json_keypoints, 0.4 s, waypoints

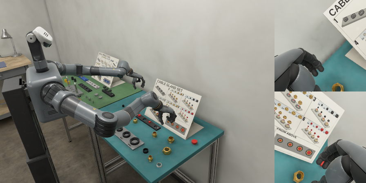R 643 -278 175, -1 0 -100, 100 -8 -1, 38, tips 17 20 123, 26 74 124, 6 74 124, -13 40 67. L 704 237 186, 0 -1 -100, -100 -2 0, 46, tips 16 -15 123, 26 -78 125, 6 -78 125, -13 -40 67. Base. Camera 68 -1247 959, 34 82 -45, 90 -42 -9
{"right": {"points": [643.7, -277.9, 294.5, 613.9, -275.8, 174.7, 671.8, -280.6, 174.3], "thumb": [16.9, 19.6, 123.3], "index": [26.0, 74.0, 124.5], "middle": [5.6, 74.4, 124.2], "ring": [-13.1, 40.4, 67.1]}, "left": {"points": [704.3, 238.5, 306.1, 671.0, 236.6, 186.2, 737.1, 238.2, 186.1], "thumb": [16.4, -15.4, 123.4], "index": [26.4, -78.0, 124.8], "middle": [5.6, -78.0, 124.5], "ring": [-13.1, -40.3, 66.7]}, "base": [0.0, 0.0, 0.000]}

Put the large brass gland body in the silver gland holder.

{"right": {"points": [674.9, -272.3, 186.8, 646.0, -269.6, 66.7, 703.7, -276.1, 66.8], "thumb": [17.0, 19.6, 123.2], "index": [25.9, 74.1, 124.4], "middle": [5.6, 74.5, 124.2], "ring": [-13.1, 40.4, 67.2]}, "left": {"points": [735.8, 261.0, 197.9, 702.9, 258.4, 77.9, 769.0, 260.8, 77.9], "thumb": [16.2, -15.3, 123.4], "index": [26.4, -77.6, 124.9], "middle": [5.6, -77.7, 124.7], "ring": [-13.1, -40.3, 67.4]}}
